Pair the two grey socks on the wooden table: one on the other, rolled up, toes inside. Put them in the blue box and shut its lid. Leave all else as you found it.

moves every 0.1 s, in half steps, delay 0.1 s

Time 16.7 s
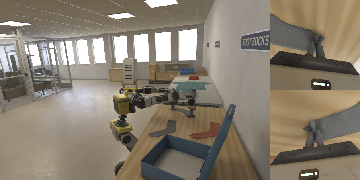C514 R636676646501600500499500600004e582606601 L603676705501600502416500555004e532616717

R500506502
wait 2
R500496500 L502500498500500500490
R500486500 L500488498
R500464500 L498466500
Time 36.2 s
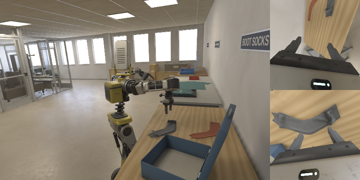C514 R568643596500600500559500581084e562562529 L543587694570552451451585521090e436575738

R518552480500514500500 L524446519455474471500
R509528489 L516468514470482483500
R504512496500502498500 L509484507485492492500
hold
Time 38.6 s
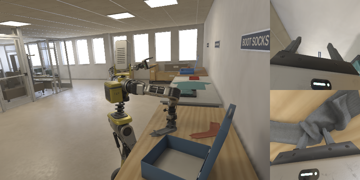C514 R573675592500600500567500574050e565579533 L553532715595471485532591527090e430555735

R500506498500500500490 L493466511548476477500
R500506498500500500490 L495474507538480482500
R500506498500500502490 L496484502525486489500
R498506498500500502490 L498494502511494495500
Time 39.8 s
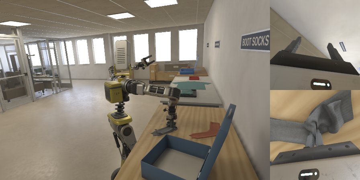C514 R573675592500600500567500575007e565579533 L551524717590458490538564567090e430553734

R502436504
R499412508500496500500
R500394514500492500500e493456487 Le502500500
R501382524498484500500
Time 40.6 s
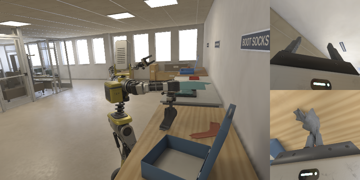C514 R573632601500600500545500589007e563565530 L551523717590458490538564567090e430553734

R500386556494434499500
R500390556490428497500
R500398556488426497500
R500404554487426493500
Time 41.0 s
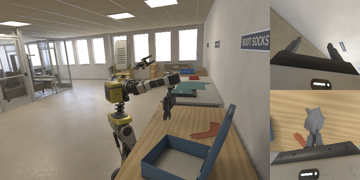C514 R574607613503600495496505600007e566553542 L551524717590458490538564567090e430553734

R500406552485426490500e496446571
R499408548484428486500e489446566
R501412546486428481500e484450556
R503414544488426479500e472440541 L500500500
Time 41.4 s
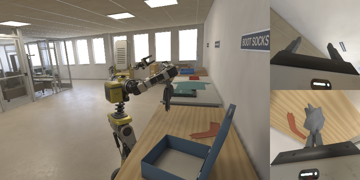C514 R574586624516598488445519582007e565542557 L551524717590458490538564567090e430553734

R503416542489428477500e469442528
R500416540493428473500e473456515
R500416536497428470500
R502416532501428472500
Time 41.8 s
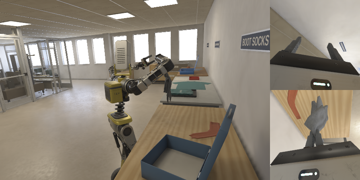C514 R574568633539592497416537540007e560530564 L551523718590458490538564567090e430553734

R501414530505430471500 L500500498
R501412526509430471500 L502504484504502502500
R500408522513428472500e495500452 L504510465513506505500
R502404516517428476500e503514451 L507520437523510508500
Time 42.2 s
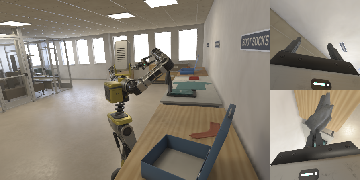C514 R574548640552581527417555496007e557528559 L551524715590459487538563568090e430553734

R501400512520430478500e509526457 L509526413533512508500
R503394506522432479500 L509532398540514512500e517466492
R500388504522432483500 L510534392542516512500
R498388502521440488500 L510536390542516512500
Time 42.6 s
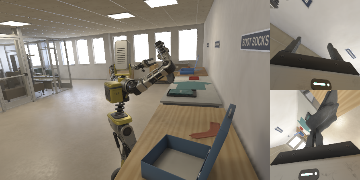C514 R574525642540566564437570466007e558531549 L553530696591472470541547578090e433549733

R500396502517450492500 L510538392542516514500
R500412502511462495500 L507534399540514512500
R500430500508474497500 L506532407535514510500
R498448500506484497500 L505522433527510509500
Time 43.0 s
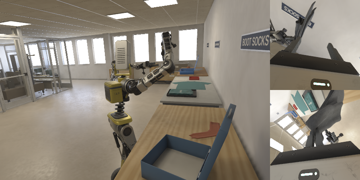C514 R574504642517556581454577456007e559531553 L555538673588491454547525585090e440536729

R498468502502492500500 L502514460517506506500
R498484502500496500500 L500508482
hold
hold
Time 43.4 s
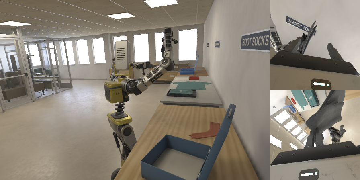C514 R574497642512555583457578454007e557528558 L555541665586500450549518585090e444529724

hold
R502500500 L500498498
R502494500 L507500493
R500488500e490488503 L516500484502500500500
R500486500 L534500466
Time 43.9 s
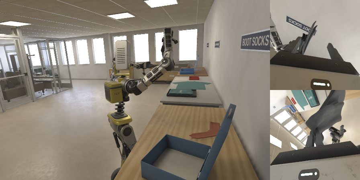C514 R574497642512555583457578454007e557527558 L556541664586500450550518585090e445528724

R500490498 L549500450
R502496498 L557502449
L558502457500500500495
L557500466
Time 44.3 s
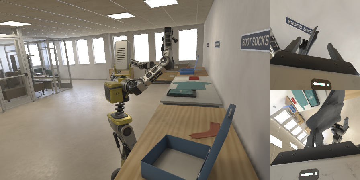C514 R574495642512555583457578454007e556525559 L566541655586500450550517585090e457518714

L551500470500500500465
L540500476
L526500483
L511500493
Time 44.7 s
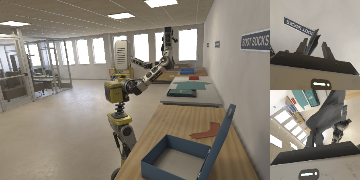C514 R574495642512555583457578454007e556525559 L577541648586500449550517585050e469516707

hold
hold
L500500500500500500466
hold
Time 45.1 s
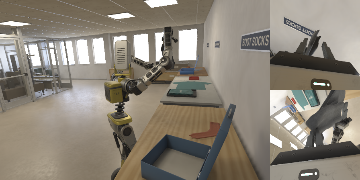C514 R574495642512555583457578454007e556525559 L578541647586500449550517585050e471515705

hold
hold
L500500500500500500484
hold
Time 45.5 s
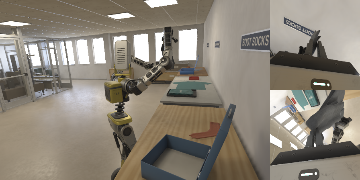C514 R574495642512555583457578454007e556525559 L578541647586500449550518585004e471515705

hold
hold
hold
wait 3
R498508498500500498500 L498504504481500510500
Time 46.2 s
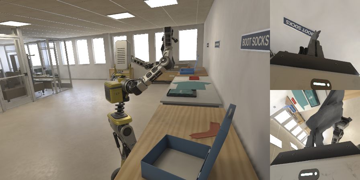C514 R574495642512555583457578454007e556525559 L578541647586500450550518585004e471515705

R494516497 L499508510458500523500
R491530489498502496500 L500514514436500537500
R486546481497502492500 L498518516417500549500
R481562470497504490500 L496520517409500552500
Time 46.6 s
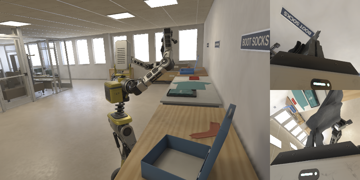C514 R573499641514555582458578454007e557528556 L578543649586500450544549575004e471520711

R480574462495506490500e508542431 L496520519409500552500
R484586464495506489500e504544429 L498520518409500552500
R487596471494506487500e501548436 L498520518407500552500
R494602483493508487500e500546448 L498520518407500552500
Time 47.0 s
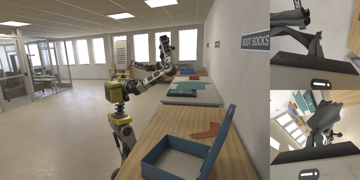C514 R569515633522556580463581454007e559537541 L577547653587500450512597522004e472533721

R501604494493508487500e500542460 L496520519407500552500
R507600509493506487500e503536475 L496520519409500552500
R512592519493506487500e507528493 L498520518409498552500
R515578527493506491500e509516505 L498520518407498552500
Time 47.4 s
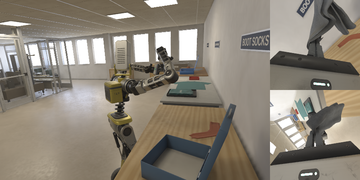C514 R569537632533557575468582452007e560547532 L577552657587500450473584453004e472545728

R515564530495504492540 L498520518407500550500
R511544523497502494540 L498518518407500550500
R503530510498502498540 L498520518409500552500
R497518494498500498540 L496520519409500552500
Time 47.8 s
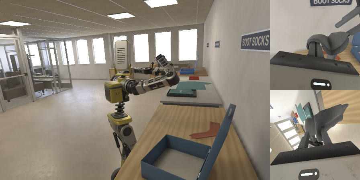C514 R572551638539557572472582450047e562550533 L576556661587500451452518414004e471556732

R495514490500500500529 L496518519407498550500
R494516501500500500500 L496520519407498550500
R496520517498500500503 L498520516407498550500
R498524534496498500500 L498520518407500550500
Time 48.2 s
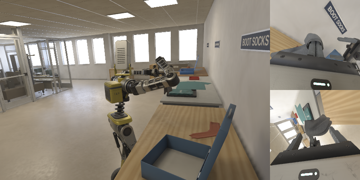C514 R571555637540557572472582450093e562552532 L575560665587500452461441429004e469566734

R499526544496498502503 L498520518407500550500
R499528548498498502500 L498518518407500550500
R499528548498498500503 L496520517407500550500
R499528548496498502500 L496520519407498550500
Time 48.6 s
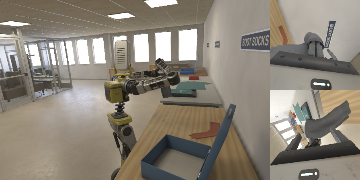C514 R571561646538559571472580448099e565552540 L575565669588500452494401489004e467575735

R497528549496498502503 L498520518407498550500
R497530549e509494543 L498520518407500550500
R499528548498498500503e509498541 L498518518407500548510
R499526546498498500500 L496518519407500548506
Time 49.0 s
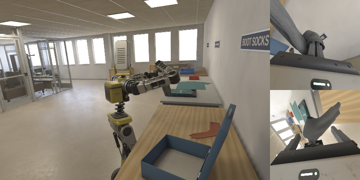C514 R570568657536562570471579445105e568551551 L574569673588500453531423556004e465584735

R499530546496498502500 L498520516407500550513
R499526546 L498520518407498550500
R499524542498498500500 L498520516407498548500
R499516528 L496520519407500548500
